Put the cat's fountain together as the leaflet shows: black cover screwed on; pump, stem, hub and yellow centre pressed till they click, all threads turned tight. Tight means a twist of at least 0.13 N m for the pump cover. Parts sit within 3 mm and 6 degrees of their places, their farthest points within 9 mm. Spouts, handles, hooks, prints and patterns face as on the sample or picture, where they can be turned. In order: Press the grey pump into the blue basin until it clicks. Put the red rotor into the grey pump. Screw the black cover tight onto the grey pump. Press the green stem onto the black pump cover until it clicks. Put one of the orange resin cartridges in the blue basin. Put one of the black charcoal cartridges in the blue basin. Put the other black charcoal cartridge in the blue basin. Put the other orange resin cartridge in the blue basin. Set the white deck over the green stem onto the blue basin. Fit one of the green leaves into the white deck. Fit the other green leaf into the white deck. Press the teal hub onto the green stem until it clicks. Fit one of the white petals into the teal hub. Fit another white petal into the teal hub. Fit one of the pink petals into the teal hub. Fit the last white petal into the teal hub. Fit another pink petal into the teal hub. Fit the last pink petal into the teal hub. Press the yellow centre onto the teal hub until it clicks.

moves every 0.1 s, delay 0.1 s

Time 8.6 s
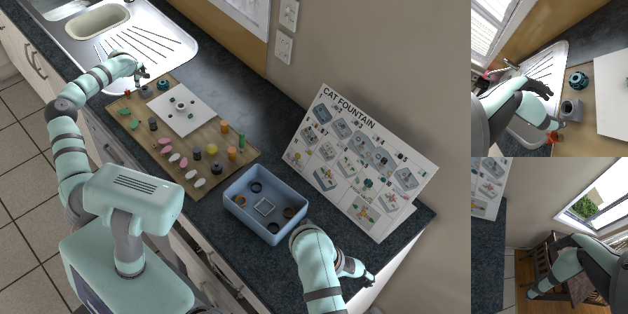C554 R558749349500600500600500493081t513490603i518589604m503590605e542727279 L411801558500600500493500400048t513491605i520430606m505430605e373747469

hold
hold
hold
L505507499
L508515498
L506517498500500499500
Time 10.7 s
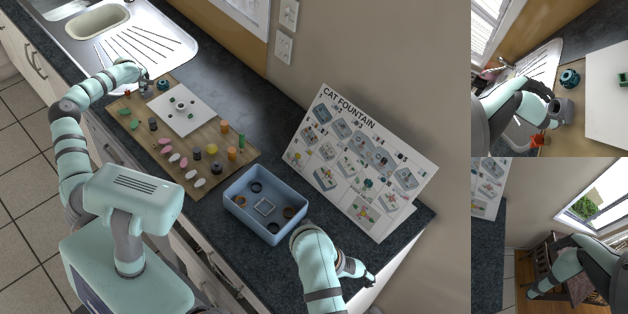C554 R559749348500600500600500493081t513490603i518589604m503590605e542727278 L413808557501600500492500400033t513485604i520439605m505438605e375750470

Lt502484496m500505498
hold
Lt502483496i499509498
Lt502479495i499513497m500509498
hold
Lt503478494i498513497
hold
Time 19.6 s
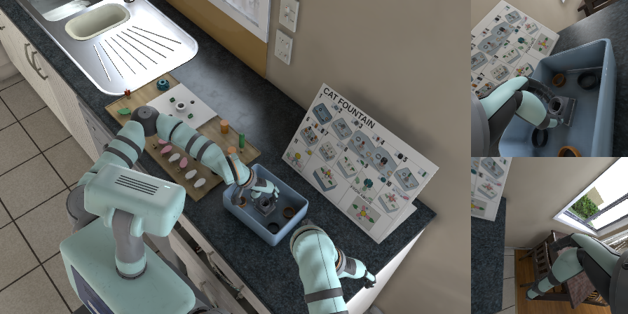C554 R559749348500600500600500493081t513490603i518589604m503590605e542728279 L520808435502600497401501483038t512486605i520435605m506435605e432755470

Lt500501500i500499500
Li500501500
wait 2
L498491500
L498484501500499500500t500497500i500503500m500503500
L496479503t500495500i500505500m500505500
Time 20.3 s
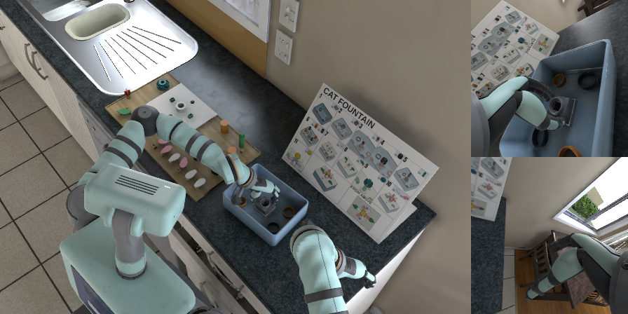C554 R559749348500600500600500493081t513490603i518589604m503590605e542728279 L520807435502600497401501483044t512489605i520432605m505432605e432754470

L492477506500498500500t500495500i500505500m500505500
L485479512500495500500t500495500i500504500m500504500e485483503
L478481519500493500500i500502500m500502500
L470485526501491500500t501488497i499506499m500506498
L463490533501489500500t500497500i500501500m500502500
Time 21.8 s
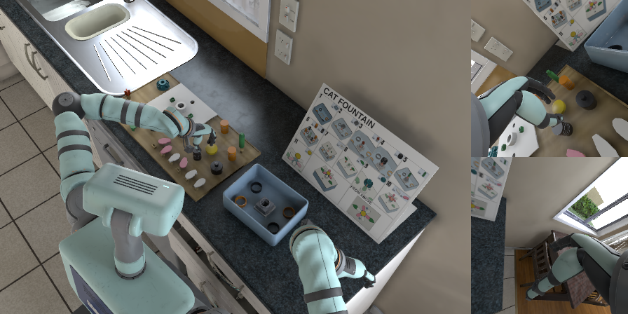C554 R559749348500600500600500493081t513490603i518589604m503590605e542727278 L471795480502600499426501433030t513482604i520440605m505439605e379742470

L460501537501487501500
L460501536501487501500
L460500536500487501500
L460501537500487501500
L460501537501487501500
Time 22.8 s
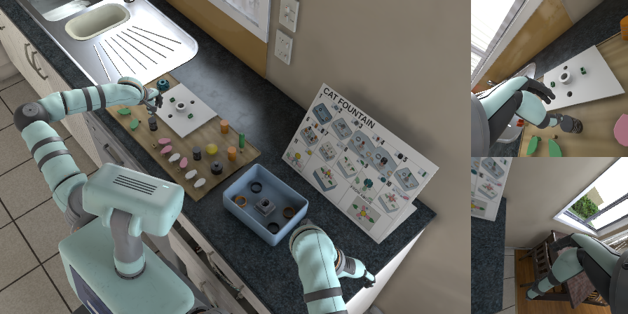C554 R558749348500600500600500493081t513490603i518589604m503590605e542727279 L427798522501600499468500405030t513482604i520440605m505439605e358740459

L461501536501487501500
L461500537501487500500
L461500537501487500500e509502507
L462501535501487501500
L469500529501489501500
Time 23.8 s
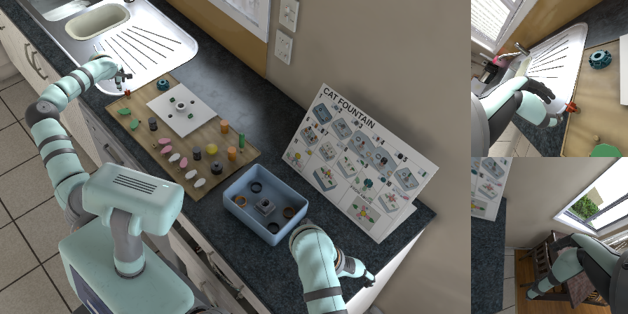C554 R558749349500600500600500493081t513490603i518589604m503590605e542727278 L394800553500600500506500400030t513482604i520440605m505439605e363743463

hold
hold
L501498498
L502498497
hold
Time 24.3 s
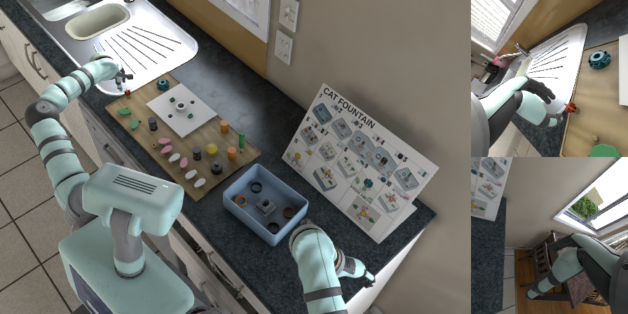C554 R558749349500600500600500493081t513490603i518589604m503590605e542727278 L394800553500600500506500400030t513482604i520440605m505439605e363743463

hold
L504503499
L507509499500499500500
L506511499
L504509499500499500500
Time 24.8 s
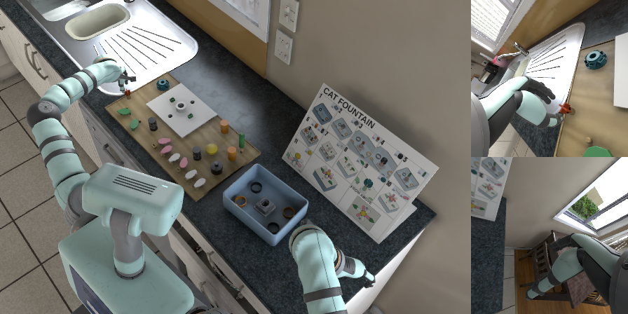C554 R558749349500600500600500493081t513490603i518589604m503590605e542727278 L396803553500600500507500400030t513482604i520440605m505439605e364744464

L502509499
L500508498
L499504498
hold
hold
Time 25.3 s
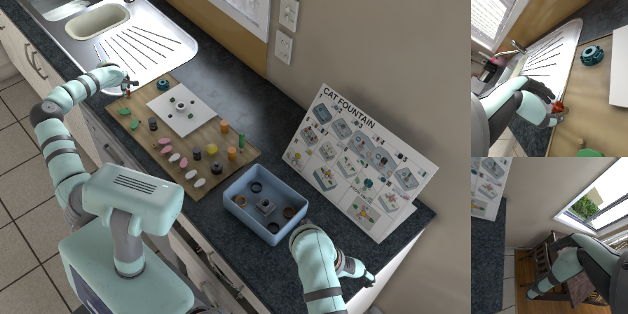C554 R558749349500600500600500493081t513490603i518589604m503590605e542727278 L397807553500600500507500400030t513482604i520440605m505439605e365745465

Lt500498500i500502500m500503500
Lt500496500i500504500m500505500
Lt500496500i500504500m500505500
Lt500496500i500504500m500505500
Lt500497500i500504500m500505500
Lt500497500i500504500m500505500
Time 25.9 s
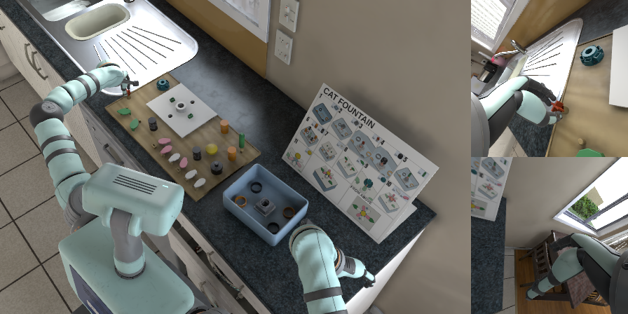C554 R558749349500600500600500493081t513490603i518589604m503590605e542727278 L397807553500600500507500400019t513478604i520445605m505446605e365745465

Lt500497500i500505500m500505500
Lt500497500i500505500m500505500
Lt500496500i500505500m500505500
Lt500496500i500505500m500505500
Lt500496500i500505500m500506500
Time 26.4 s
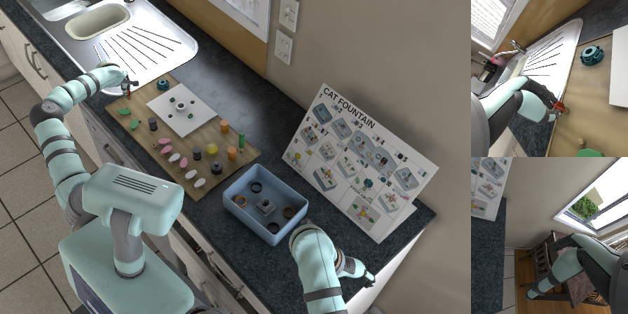C554 R558749349500600500600500493081t513490603i518589604m503590605e542727278 L397807553500600500507500400008t513473604i520452605m505453606e365745465

Lt500498500i500506500
Li500502499m500501499
Lt500494498i499503498m500501498
Lt501491497m499502498
hold
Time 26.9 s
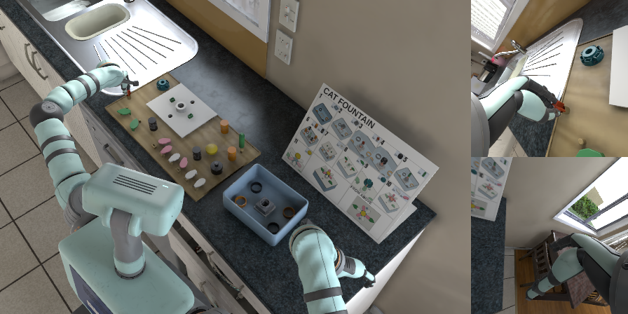C554 R558749349500600500600500493081t513490603i518589604m503590605e542727278 L397807553500600500507500400002t512471604i520454605m505458604e365745465

Lt501493498i499506498m500503499
Lt501495499m500502499
Lt501497500i499505499m500501500
Lt501496499
Lt501495499
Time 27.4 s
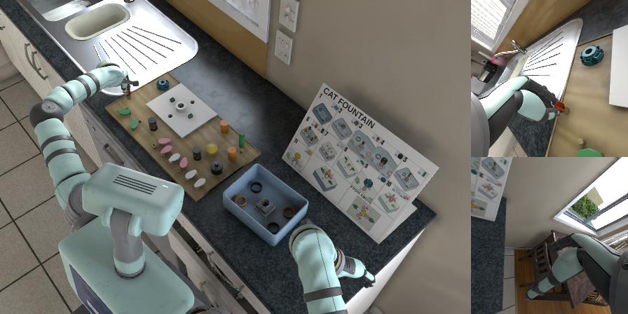C554 R558749349500600500600500493081t513490603i518589604m503590605e542727278 L397807553500600500507500400001t512471604i521454606m505459604e365745465

Lt501494498m500502499
hold
L500497499
L500491499
L500483499
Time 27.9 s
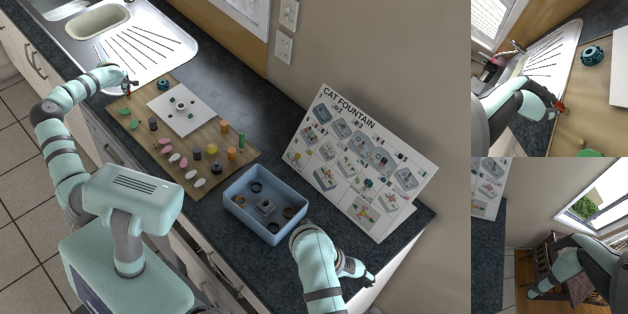C554 R558749349500600500600500493081t513490603i518589604m503590605e542727278 L397807553500600500507500400001t513470604i521454606m505459604e365745465

L502478496
L506475493500501500500
L512475487500503500500
L518478481500505500500
L527481473500508500500t502494499i498505498
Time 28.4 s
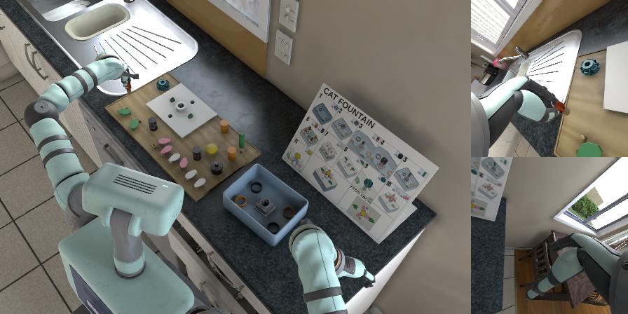C554 R558749349500600500600500493081t513490603i518589604m503590605e542727278 L401795549500600500504500400001t513470604i521454606m505459604e363742463

L534484466500510500500i498506498m500502499
L538488463500511500500t502492498m500503499
L539492461499511500500
L539495461499511500500i498507498
L540496461500511500500t501491498
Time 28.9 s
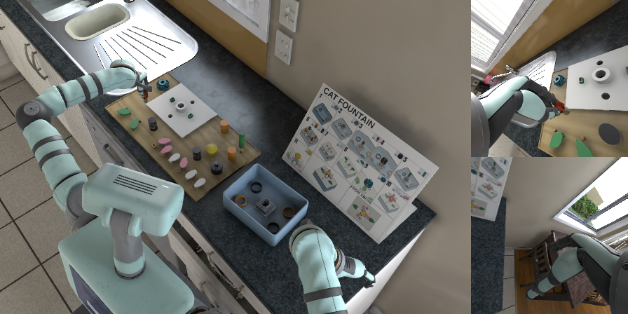C554 R558749348500600500600500493081t513490603i518589604m503590605e542727279 L420789530499600500485500401001t513470604i520454606m505460604e359739460

L540497461499511499500m499503499
L540497461499511499500
L540497461499511500500
L539497461499511500500e516498509
L539497461499511500500t502490497i499508497m500504498e519497510
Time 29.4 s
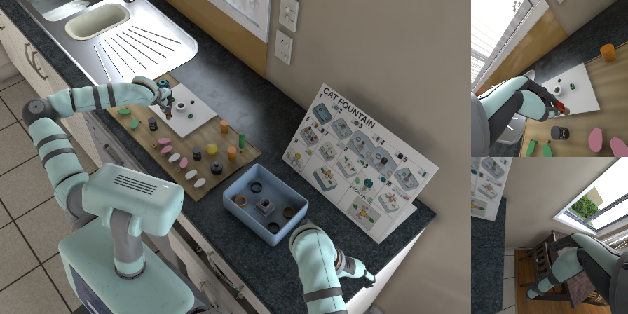C554 R558749348500600500600500493081t513490603i518589604m503590605e542727279 L443788509499600501465500406000t513470605i520454606m505460605e363739462

L539496461500511500500
L539496461500511499500
L539496462499511499500
L539497462499511500500
L539497462500511500500
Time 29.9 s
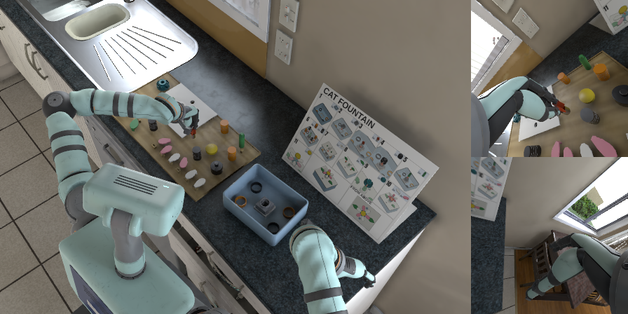C554 R559749348500600500600500493081t513490603i518589604m503590605e542727279 L465787488499600500446500416000t513470605i521455606m505461605e375738468

L538496462500511500500
L538496462499511500500e538497507
L539496461499511499500e541495504
L538497461500511499500
L538497462500511500500
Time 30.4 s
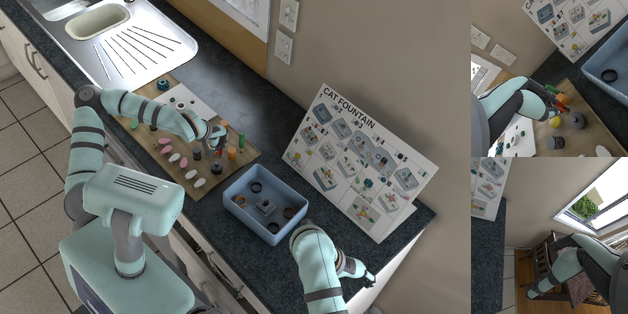C554 R559749348500600500600500493081t513490603i518589604m503590605e542727278 L487786468499600500430500429000t513470605i521455606m505461605e397737472

L538496462500511500500
L538497462500511499500
L538500462500511499500
L536504464500511499500
L534508466500510499500
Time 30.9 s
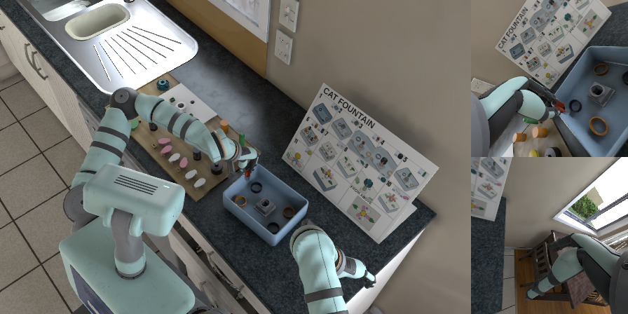C554 R559749348500600500600500493081t513490603i518589604m503590605e542727278 L509786447499600501417499445000t513470605i521455606m505461605e422737470

L527512473500508499500
L518515481499506499500
L510518489
L504518495500502499500t501491497i498506498
L501511498t501492498m500503499
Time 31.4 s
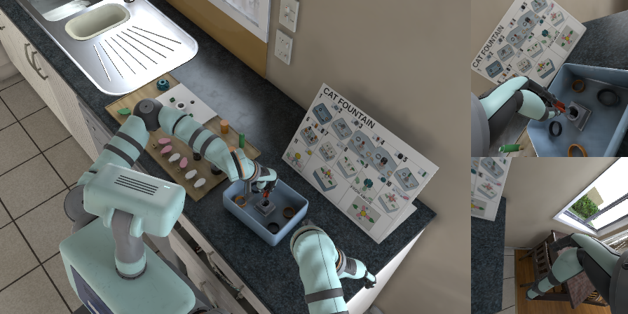C554 R559749348500600500600500493081t513490603i518589604m503590605e542727278 L521794435499600501411499455000t513470605i521455606m505461605e437743465

Li498505498
hold
hold
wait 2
L497498501
L496498501
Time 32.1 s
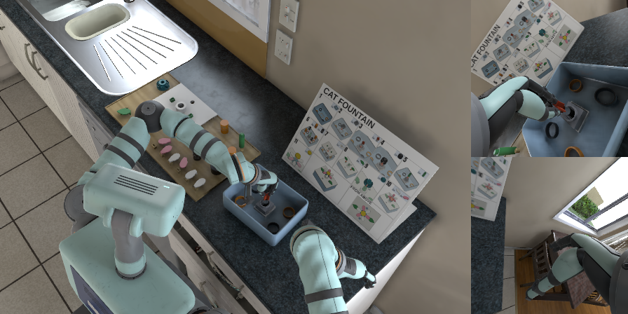C554 R559749348500600500600500493081t513490603i518589604m503590605e542727278 L521796435500600501410500456000t513471605i520455606m506461605e438745465

hold
hold
L500501500502501501500
L500503499504502502500
L499504499
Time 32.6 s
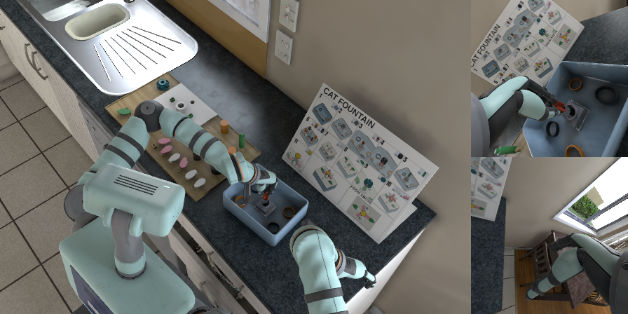C554 R559749348500600500600500493081t513490603i518589604m503590605e542727278 L521797435499600502410500456000t513471605i520455606m506461605e438745465

L499505500
L498508500
L498510500
L498511500
L499510500
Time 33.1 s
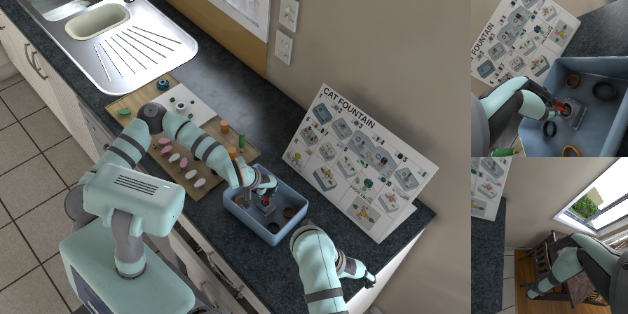C554 R559749348500600500600500493081t513490603i518589604m503590605e542727278 L521801435498600504410500457000t513471605i520455606m506461605e439747465

L499507500
L498505500t501494498i499504499m499502498
Lt500498500i500501500m500501500
Lt500501500i500499500m500499500
L499499500t500501500i500499500m500498500
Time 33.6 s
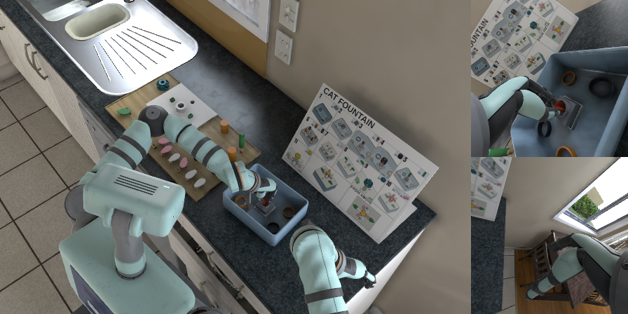C554 R559749348500600500600500493081t513490603i518589604m503590605e542727278 L521805435498600504410500457001t513471605i520454606m505461605e439750466

Lt500502500i500498500m500497500
Lt500503500i500497500m500497500
Lt500506499i500493499m501492500
Lt500509499i500487499m501483500
Lt500505500i499488499m500481500
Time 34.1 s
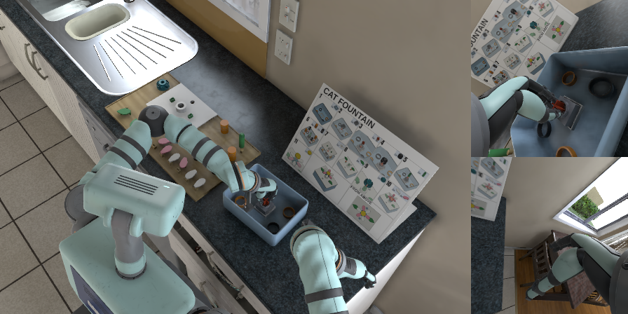C554 R559749348500600500600500493081t513490603i518589604m503590605e542727278 L521806435498600504410500457008t513475605i520451606m506457605e439750465

Lt500501500i499494499m499489500
Li500501500m499498501
Lm500503501
hold
hold
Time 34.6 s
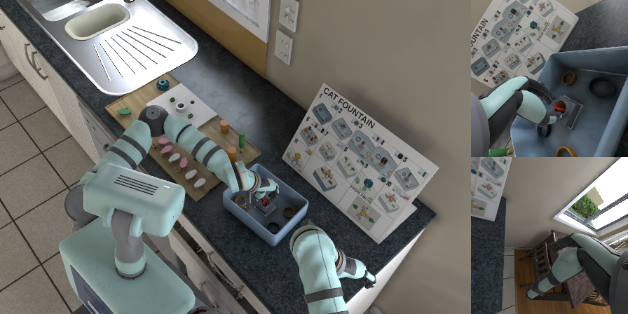C554 R559749348500600500600500493081t513490603i518589604m503590605e542727278 L521805435498600504410500457024t513479605i520442605m505442605e439750465

hold
L499492500
L498485500t500502500i500497500m500497500
L496482501t500508500i500492500m500491500
L494481503t500513500i500487500m500486500
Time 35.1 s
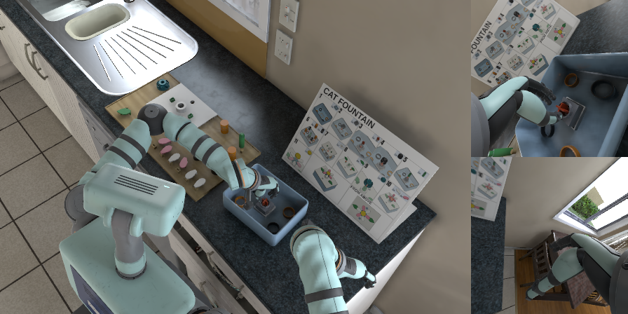C554 R559749348500600500600500493081t513490603i518589604m503590605e542727278 L521802435498600504410500457025t513480605i520441605m506442606e439748465

L490483508500498500500t500513500i500488500m500488500
L484485514500496500500
L476488522499495500500
L469491528499494500500
L465494531499494499500
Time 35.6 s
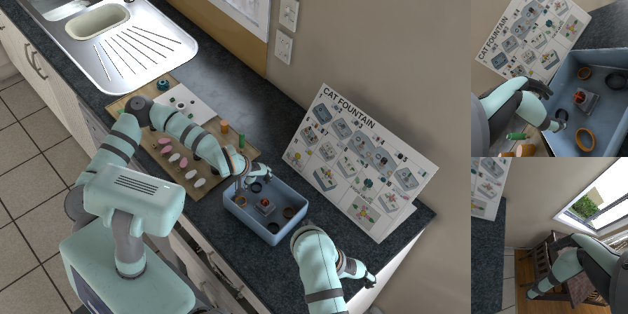C554 R559749348500600501600500493081t513490603i518589604m503590605e542727278 L512794443498600503412500452053t513494605i520428605m506428606e431743469

L463497533499493499500
L462499533499492500500
L463500533499493500500
L464502533499493500500
L465503531499493500500
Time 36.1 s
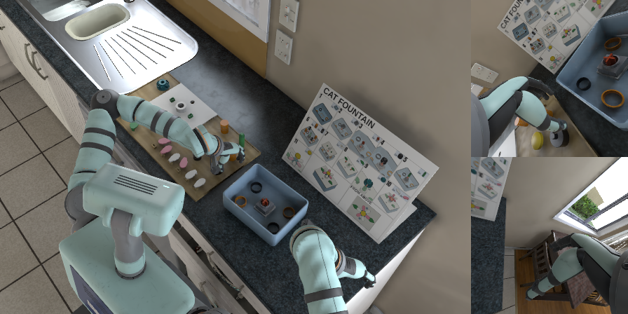C554 R559749348500600500600500493081t513490603i518589604m503590605e542727278 L493794461500600501420500441053t513494605i520428605m506428606e406742474

L471505525499494500500
L479509518500496500500
L488511511500497500500
L493511506
L497507502
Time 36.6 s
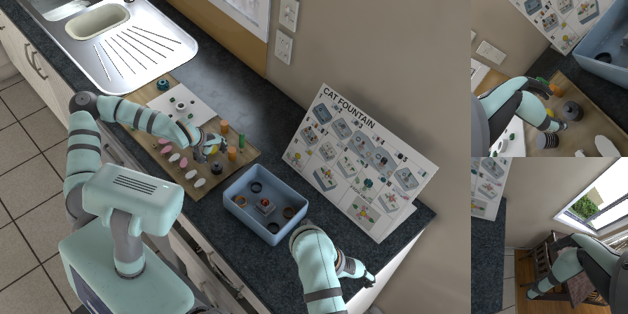C554 R558749348500600500600500493081t513490603i518589604m503590605e542727278 L481799472500600500425500434053t513494605i520428605m506428606e391745474

hold
hold
hold
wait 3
L500499499
hold
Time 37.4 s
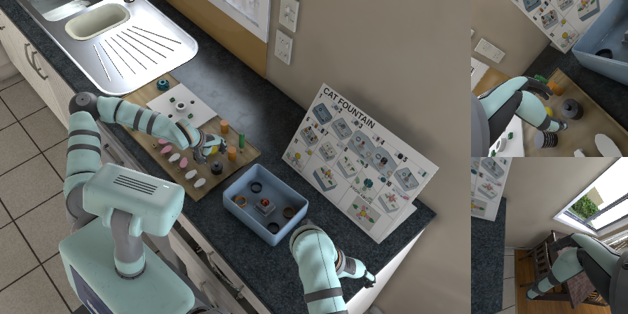C554 R559749348500600500600500493081t513490603i518589604m503590605e542727278 L480801473500600500425500434053t513494605i520428605m506428606e390746474

hold
hold
L501504496
L504510494
L504512495
L502512496
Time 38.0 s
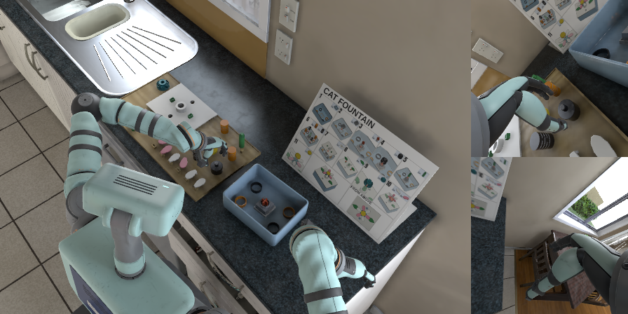C554 R559749348500600500600500493081t513490603i518589604m503590605e542727278 L482803471500600500425500434053t513494605i520428605m506428606e392747474

L500511498
L499510499
L499510499
L499510499
L499505500
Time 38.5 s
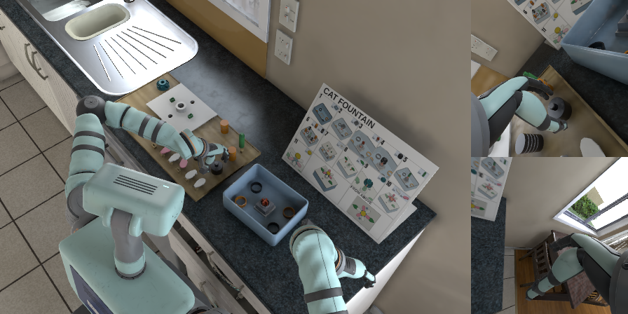C554 R559749348500600500600500493081t513490603i518589604m503590605e542727278 L482810470500600500425500434053t513494605i520428605m506428606e394751475

hold
hold
Lt500497500i500503500m500503500
Lt500495500i500505500m500505500
Li500505500m500505500
Lt500496500i500505500m500506500
